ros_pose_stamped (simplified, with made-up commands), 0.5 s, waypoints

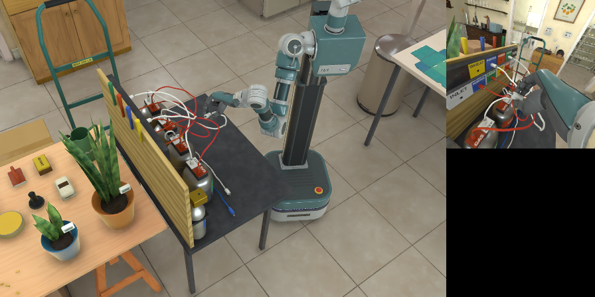R 324 -525 1124, 10 -52 -85, -74 -61 29, 11, tips 16 33 125, 24 59 125, 6 60 124, -10 43 56, -22 42 51. Base. Camera 1500 -564 2334, -64 5 -77, 7 100 1
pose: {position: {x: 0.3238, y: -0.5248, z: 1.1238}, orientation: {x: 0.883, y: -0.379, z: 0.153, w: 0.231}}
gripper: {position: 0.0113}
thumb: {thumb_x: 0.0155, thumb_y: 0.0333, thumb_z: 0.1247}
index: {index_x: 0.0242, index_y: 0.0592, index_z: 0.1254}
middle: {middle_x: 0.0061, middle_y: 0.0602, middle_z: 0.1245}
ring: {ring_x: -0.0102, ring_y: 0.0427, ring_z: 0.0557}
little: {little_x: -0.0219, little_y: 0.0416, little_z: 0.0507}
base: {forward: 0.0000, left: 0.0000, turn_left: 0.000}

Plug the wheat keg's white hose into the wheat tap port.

pose: {position: {x: 0.3273, y: -0.6021, z: 1.1063}, orientation: {x: 0.872, y: -0.448, z: 0.182, w: 0.077}}
gripper: {position: 0.0000}
thumb: {thumb_x: 0.0176, thumb_y: 0.0553, thumb_z: 0.1167}
index: {index_x: 0.0221, index_y: 0.0481, index_z: 0.1213}
middle: {middle_x: 0.0058, middle_y: 0.0514, middle_z: 0.1205}
ring: {ring_x: -0.0107, ring_y: 0.0423, ring_z: 0.0561}
little: {little_x: -0.0214, little_y: 0.0414, little_z: 0.0510}
base: {forward: 0.0000, left: 0.0000, turn_left: 0.001}
